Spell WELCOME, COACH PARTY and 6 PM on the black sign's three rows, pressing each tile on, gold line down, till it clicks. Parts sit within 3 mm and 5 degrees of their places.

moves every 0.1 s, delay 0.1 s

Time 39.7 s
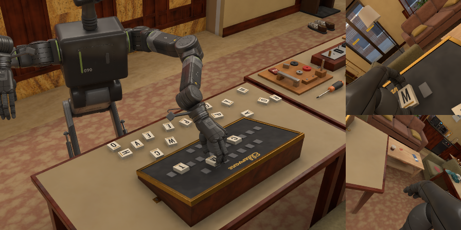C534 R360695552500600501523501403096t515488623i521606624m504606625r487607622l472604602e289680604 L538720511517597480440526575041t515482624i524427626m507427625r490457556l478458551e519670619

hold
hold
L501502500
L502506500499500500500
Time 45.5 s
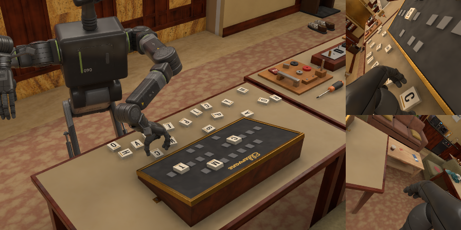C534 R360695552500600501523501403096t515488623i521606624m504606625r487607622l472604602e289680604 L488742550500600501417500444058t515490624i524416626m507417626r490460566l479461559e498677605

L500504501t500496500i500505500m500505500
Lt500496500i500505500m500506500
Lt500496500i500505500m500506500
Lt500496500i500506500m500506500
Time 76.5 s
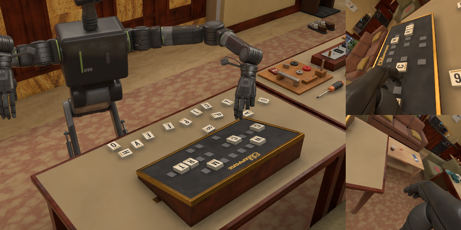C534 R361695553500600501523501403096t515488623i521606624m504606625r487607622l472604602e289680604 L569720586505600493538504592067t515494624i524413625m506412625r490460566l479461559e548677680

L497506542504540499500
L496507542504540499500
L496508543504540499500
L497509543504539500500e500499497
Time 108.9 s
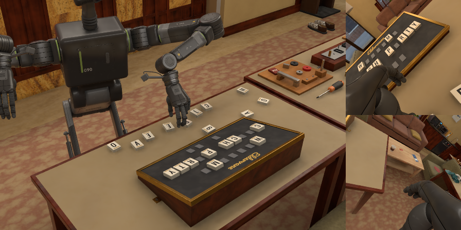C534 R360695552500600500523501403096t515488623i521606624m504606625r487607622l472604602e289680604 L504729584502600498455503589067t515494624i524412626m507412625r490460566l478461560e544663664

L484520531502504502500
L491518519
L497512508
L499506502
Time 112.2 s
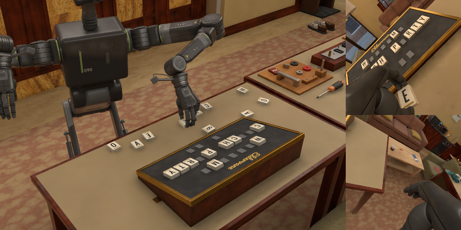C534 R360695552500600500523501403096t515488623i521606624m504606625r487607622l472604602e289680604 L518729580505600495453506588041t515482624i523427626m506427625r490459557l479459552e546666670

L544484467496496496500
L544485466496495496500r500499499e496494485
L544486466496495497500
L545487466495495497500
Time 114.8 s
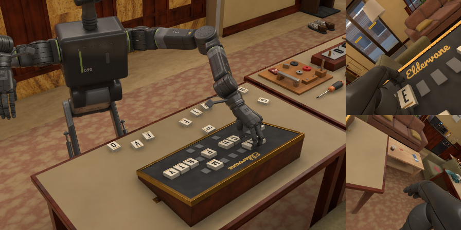C534 R360695553500600500523501403096t515488623i521606624m504606625r487607622l472604602e289680604 L572723537518597481441526576041t514482624i523427626m506427625r490457556l478459551e538670643

hold
L501503501t503477495
hold
L501502501t501488498i500506499m500506499
L500500501t499500500i500501500m500501500
L500499502t500501500i500499500m500499500
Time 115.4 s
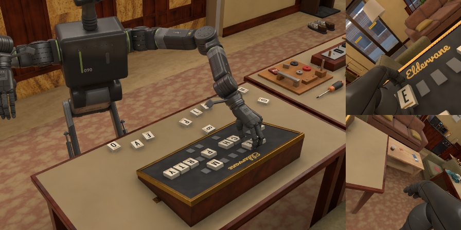C534 R360695552500600501523501403096t515488623i521606624m504606625r487607622l472604602e289680604 L572723537518597481441526576041t514483624i524427626m506426625r490457556l478459551e538670642

L500499502t500501500i500498500m500498500
Lt500501500i500498500m500498500
L500498501t500502500i500497500m500498500
L499494502t501507500i500491500m500492500r500502503l500501503
L498486503t501509500i500489500m500489500r500501503
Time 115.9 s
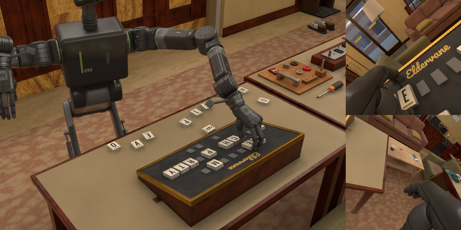C534 R360695552500600501523501403096t515488623i521606624m504606625r487607622l472604602e289680604 L572723537518597482440525576048t514486624i524423626m506423625r490457556l478459551e538670643

L494485508501500502500r500502506l501502506
L489491514504500505500r500501505l500501504
L486499519506499507500r500500504l500500502
L486504520506499507500r500500502l500500502e504495510
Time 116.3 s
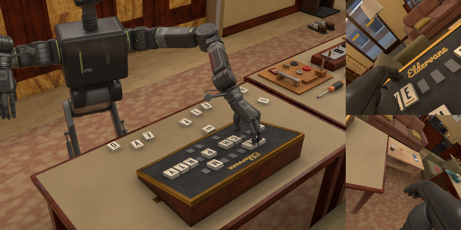C534 R360695552500600501523501403096t515488623i521606624m504606625r487607622l472604602e289680604 L569719541514598485439520577066t514494624i524413626m506413625r490459563l478461557e539668645

L490509515505499505500r500500502e502497506
L496512506503500503500e500501500
L500515499l501500501
L503522497i500499500m500499500r500501501l501500501
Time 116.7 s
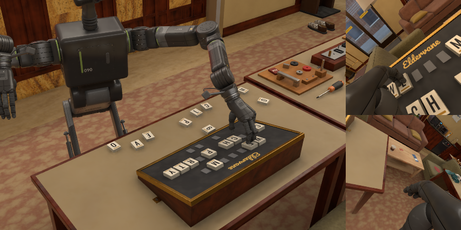C534 R360695553500600500523501403096t515488623i521606624m504606625r487607622l472604602e289680604 L565722546508599490438513577066t514494624i523414625m506414625r490459565l478461558e540667648

L504526497
Li501497500m501497501
Lm501496501
L503524499i502495501m501495502
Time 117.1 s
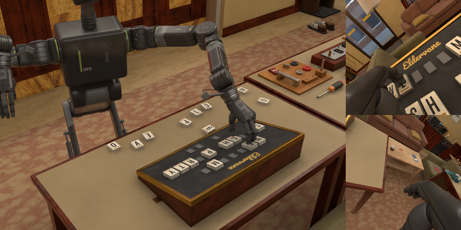C534 R359695554500600500523500403096t515488623i521606624m504606625r487607622l472604602e289680604 L565723545510599486438517577064t514494624i523415625m506416624r490460566l479461559e540668648

Lm501494502
L502521500i502493501m501492502
L500509502i502492501
L496496505506502503500m501491502
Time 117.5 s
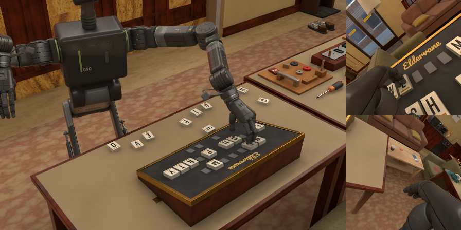C534 R360695553500600500523500403096t515488623i521606624m504606625r487607622l472604602e289680603 L565723545510598486438517576064t514494624i523416625m506416624r490460566l479461559e540669648

L486489506506510502500i503493500m501492502
L473484506505520500500e504491513
L458485509504530498500i499502500m500502500e505494516
L448492510504537498500i498504500m499505499e506500514
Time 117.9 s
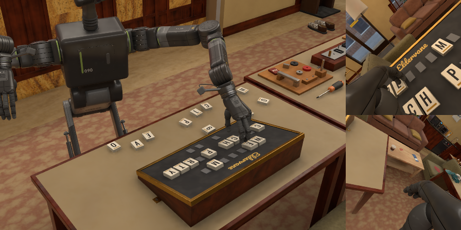C534 R361695552499600501523501403096t515488623i521606624m504606625r487607622l472604602e289680604 L558719547508599491453512588072t514494624i526408625m507407627r490460566l479461559e541666651

L445499510504540498500e505505510
L444503508505542498500e503505504
L445503507504542499500i500501500
L444503507504542499500
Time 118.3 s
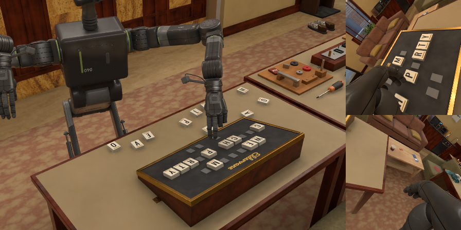C534 R360695553500600500523501403096t515488623i521606624m504606625r487607622l472604602e289680604 L535719551507600493508506599068t514494624i524412626m506412626r490460566l479461559e543667656

L444504507503541499500
L443505508503541499500
L444506508504541500500e491509475
L444506507504542500500e487507469
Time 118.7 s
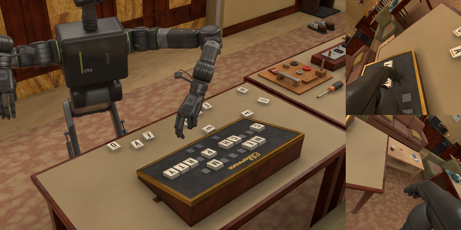C534 R360695552500600500523501403096t515488623i521606624m504606625r487607622l472604602e289680604 L513721554505600494561501579068t514494624i524412626m506412626r490460566l479461559e542671651

L444507506503542500500e484508466
L445509507503541500500e481510464
L446508507502541500500e477509462
L445508508502541500500e472509460
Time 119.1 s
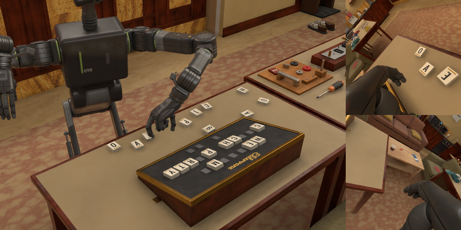C534 R360695552500600501523501403096t515488623i521606624m504606625r487607622l472604602e289680604 L490724556503600497595498532068t514494624i524412626m506412626r490460566l479461559e536674638

L446509508502540500500e467509459
L445510508502541500500e461509458
L446512507502541500500e456509459
L447513507502541501500e452510462
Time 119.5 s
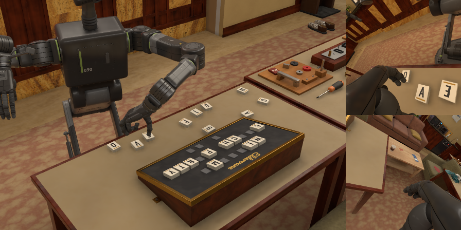C534 R360695552500600501523501403096t515488623i521606624m504606625r487607622l472604602e289680604 L467728559502600498596498474068t514494624i524412626m506412626r490460566l479461559e523678621

L451514506501538501500e450510466
L458515506501533501500e453510473
L471515505500521500500
L483514504500510500500
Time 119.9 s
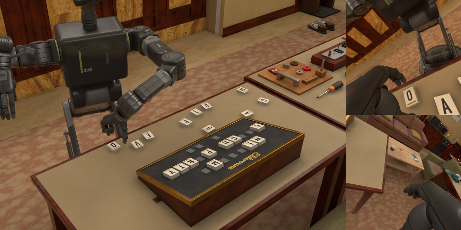C534 R360695552500600501523501403096t515488623i521606624m504606625r487607622l472604602e289680604 L448734561500600500572500430068t514494624i524412626m506412626r490460566l479461559e504682607

L494507502500503500500
hold
hold
hold
L501508501t501495500i500504500m500505500
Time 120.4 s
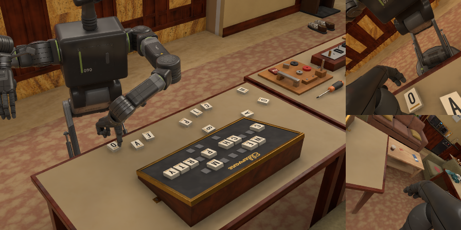C534 R360695552500600501523501403096t515488623i521606624m504606625r487607622l472604602e289680604 L445737561500600500568500427068t514494624i524412626m506412626r490460566l479461559e499684605

L501516501499499501500
L501518501t500495500i500504500m500505500
L501512501t500495500i500505500m500505500
L500507501i500505500m500505500
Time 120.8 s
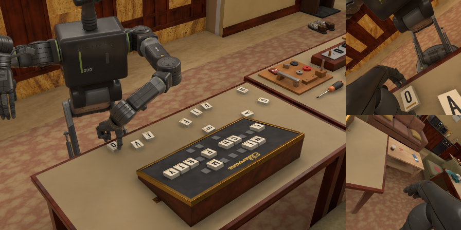C534 R360695552500600501523501403096t515488623i521606624m504606625r487607622l472604602e289680604 L445742561500600500569500427058t515490624i524416626m506417626r490460566l479461559e499687605

L500503501t500496500i500505500m500506500
L500501501t500496500i500505500m500506500
Lt500496500i500505500m500506500
Lt500496500i500505500m500506500
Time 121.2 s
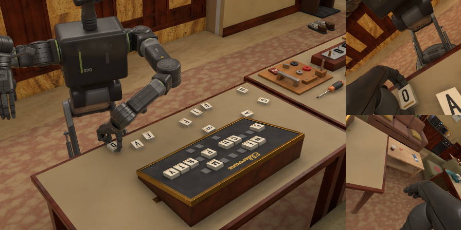C534 R360695552500600501523501403096t515488623i521606624m504606625r487607622l472604602e289680604 L445745561500600500569500427047t515485624i524423626m506424626r490460566l479461559e499689605

Lt500501500i500506500m500501499
Lt500499500i500501500m500502499
L501500501t501490499i499503499m500505498r500500499l500500499
Lt501480497i499507499m500509498r500500497l500500497
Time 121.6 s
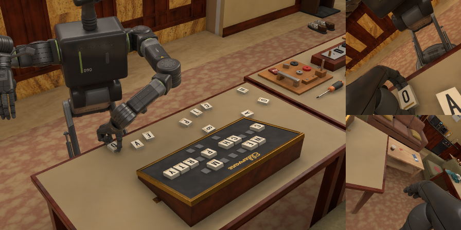C534 R360695552500600501523501403096t515488623i521606624m504606625r487607622l472604602e289680604 L445745561500600500569500427044t515486624i524427626m506426625r490460566l479461559e499689605

Lt502475495i499511498m500511497
Lm500511497r500500497l501500497
L501494502t502476494i499512497m500513496r500500497
L501484501500498500500r500500497l501499498e502489500
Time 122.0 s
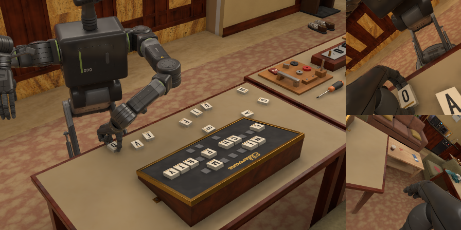C534 R360695552500600501523501403096t515488623i521606624m504606625r487607622l472604602e289680604 L445745561500600500569500427041t515483624i524427626m506427625r490460563l479461556e499689605

L510476497499490499500r500500497l500500498
L525474491498476499500
L538477486498465499500t501476495r500499497l500500498
L544481484497461499500e539487524
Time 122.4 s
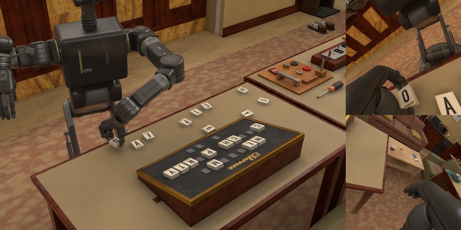C534 R360695552500600501523501403096t515488623i521606624m504606625r487607622l472604602e289680603 L449737559501600498579498439040t515483624i524427625m506428625r490460559l479460554e505684607

L544483483497460499500e537487527
L544484483496460500500m499512497r499499499l500499499e534485527
L543486483496462500500
L544486482495461500500
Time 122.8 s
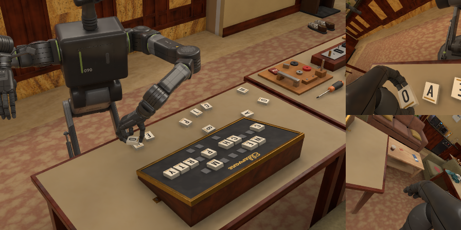C534 R360695552500600501523501403096t515488623i521606624m504606625r487607622l472604602e289680604 L467731552504600496599496490041t515483624i524428625m506428625r490459557l479460552e520679618

L544487483495461500500t502475495r500499499l500499499
L545488483495461501500e520487525
L544488483495462501500e515485521
L544489483494462501500e512483520
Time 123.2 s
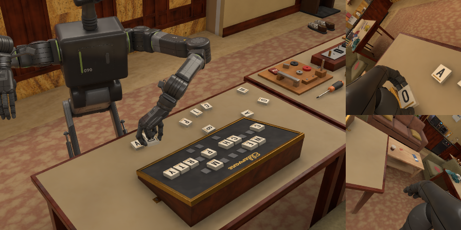C534 R360695552500600501523501403096t515488623i521606624m504606625r487607622l472604602e289680604 L485726544507599492589497545040t515483624i524428625m506428626r490458556l478458551e530674629

L545489482494461501500
L545489482493461502500
L544490482493461502500
L545491482493461503500
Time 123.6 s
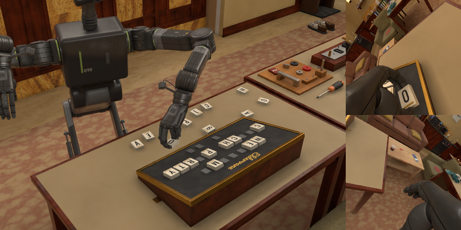C534 R360695552500600501523501403096t515488623i521606624m504606625r487607622l472604602e289680604 L504721536510599489553504585040t515483624i524428625m506428626r490458556l478458551e534668636

L545491481493461503500e494482498
L545493481493461503500e489484491
L545493481492461503500e487488487
L545495481492462503500e486496482
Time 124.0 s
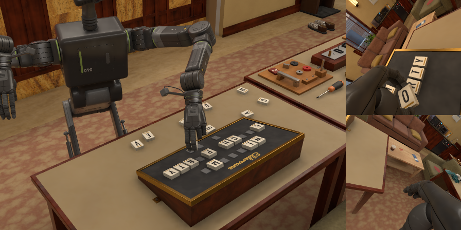C534 R360695552500600501523501403096t515488623i521606624m504606625r487607622l472604602e289680604 L522718528512598485501515599040t515483624i524428625m506428626r490458556l478458551e532661636

L543497482492463503500
L540500483492465503500e486514477
L532504486494473502500
L522508490497485501500
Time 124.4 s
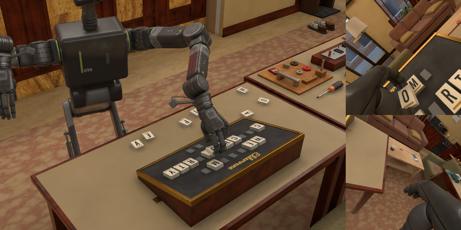C534 R360695552500600501523501403096t515488623i521606624m504606625r487607622l472604602e289680604 L540717521516597481451524584040t515483624i524428625m506428626r490458556l478458551e526662628

L512506495499494500500
hold
hold
hold
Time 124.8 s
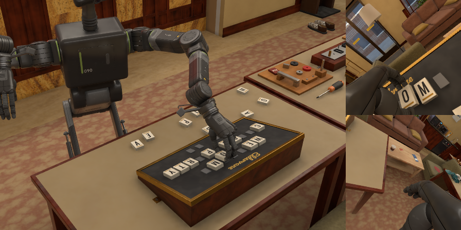C534 R360695552500600501523501403096t515488623i521606624m504606625r487607622l472604602e289681604 L546720517517597481440525576040t515483624i524428625m506428626r490458556l478458551e524666624

L500500501
hold
hold
L501503501
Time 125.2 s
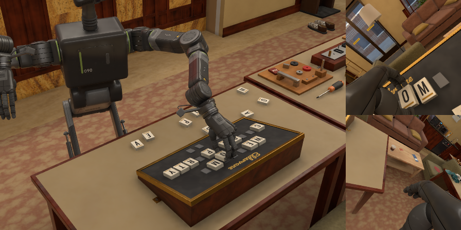C534 R360695552500600501523501403096t515488623i521606624m504606625r487607622l472604602e289681604 L546720517517597481440526576040t515483624i524428625m506428626r490458556l478458551e524667624

L502507501501499499500
L502509500
L502507499
L502506500
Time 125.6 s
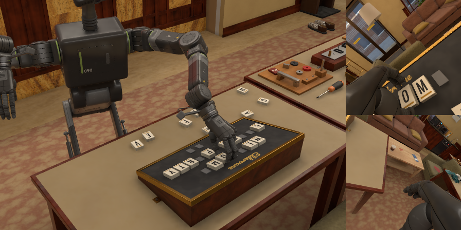C534 R360695552500600501523501403096t515488623i521606624m504606625r487607622l472604602e289681604 L547722517518597482439525575040t515483624i524428625m506428626r490458556l478458551e523668623

L501505500
hold
hold
hold
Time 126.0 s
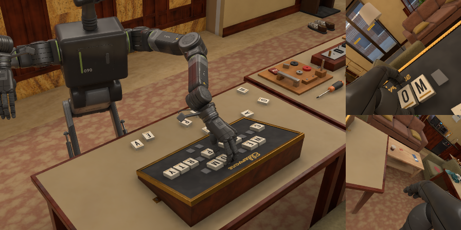C534 R360695553500600500523501403096t515488623i521606624m504606625r487607622l472604602e289680604 L547724517519597482439526575040t515483624i524428625m506428626r490458556l478458551e523669622

L500502501t501487498i500505499m500506498
L500500502t501500500i500500501m500501500
L500499501t500501500i500499500m500499500
L500499501t500502500i500499500m500499500
Lt500501500i500498500m500498500
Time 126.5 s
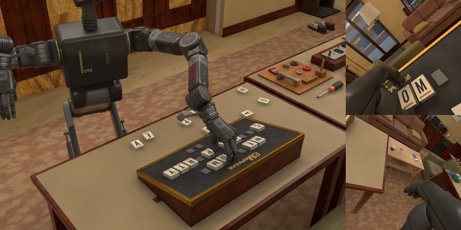C534 R360695552500600501523501403096t515488623i521606624m504606625r487607622l472604602e289680604 L547723517519597482439525575044t515485624i524426626m506427626r490458556l478458551e523669622

L500497502t500502500i500497500m500497500
L499490504t500507500i500492500m500491500r500500503l500501503
L497485506t500509500i500488500m500487500r500501504
L492487512502500503500t500506500r500502507l501502506
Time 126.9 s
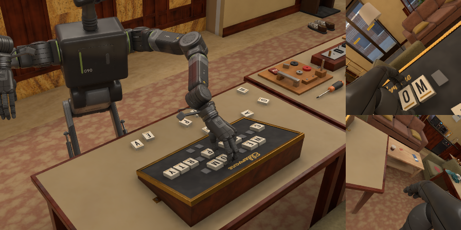C534 R360695552500600501523501403096t515488623i521606624m504606625r487607622l472604602e289681604 L547722517519597482440525575056t515490624i524420626m506419626r490458558l478459552e523668623

L488495517505500506500
L487502520506500508500m500499500r500500504l500500503
L488508518505501508500r500500502l500500502e507497508
L493511511503500505500r500500502l500500502e503499504
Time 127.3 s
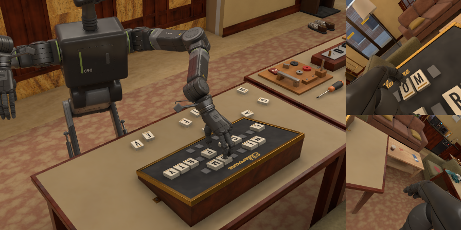C534 R360695552500600501523501403096t515488623i521606624m504606625r487607622l472604602e289681604 L541721524511599488438516577067t515495624i524413626m506412626r490460564l478460557e526665627

L499512503502500502500
L502519498
L504526497m501501500
L504527498
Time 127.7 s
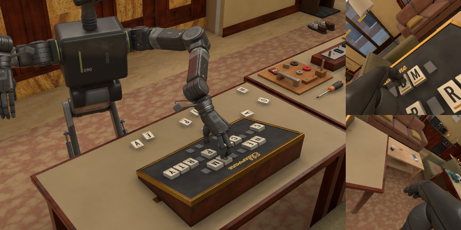C534 R360695553500600500523500403096t515488623i521606624m504606625r487607622l472604602e289680604 L540722525509599488438515577066t515495624i523414625m505413625r490460566l478461559e526665627

L503526499i500497500
L503526499
Lm502499502
Li500495501m502498502
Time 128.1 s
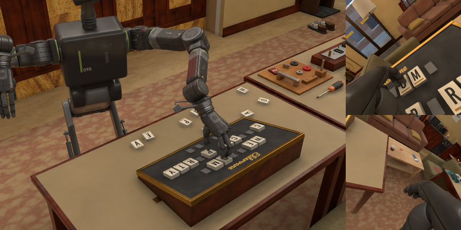C534 R360695553500600500523500403096t515488623i521606624m504606625r487607622l472604602e289680603 L541723525510598485438518576065t515495624i523416624m505414624r490460566l478461559e527666627

L501517502i501494501m502497502
L498504504i501493501m502496503
L494494507506505503500i500493501
L489488510505514502500m502498502e508489513
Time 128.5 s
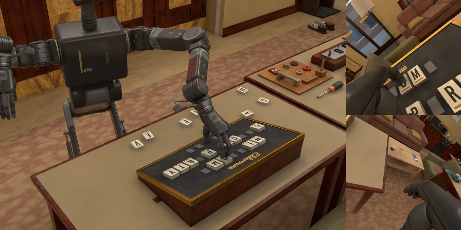C534 R360695552500600501523501403096t515488623i521606624m504606625r487607622l472604602e289680603 L540722525509599488438515577068t515495624i524411626m506412626r490460566l478461559e527666628

L481486514504524500500i500501500
L474489517504533498500i500504500m499501499
L470495519504538498500m499502499
L470500518504539498500m499502499
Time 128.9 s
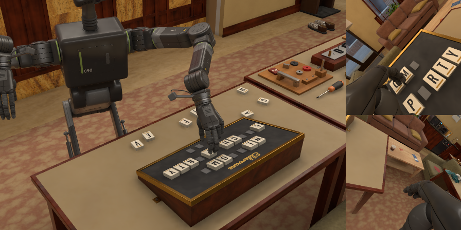C534 R360695552500600501523501403096t515488623i521606624m504606625r487607622l472604602e289680604 L532718531507599491470511595068t515495624i524411626m507411626r490460566l478461559e532663635

L471502517504540499500
L470503517504540499500e507513506
L469503517503540499500
L469504518503540499500
